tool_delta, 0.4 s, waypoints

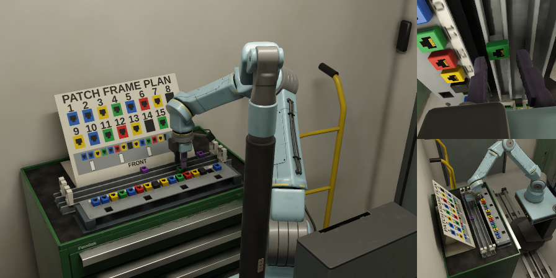R -72 825 1423, 0 100 -1, -51 1 86, 33. Base. Camera 886, 1 46 89, 100 -1 0

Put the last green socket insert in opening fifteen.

R501502518499498501500 B500500500
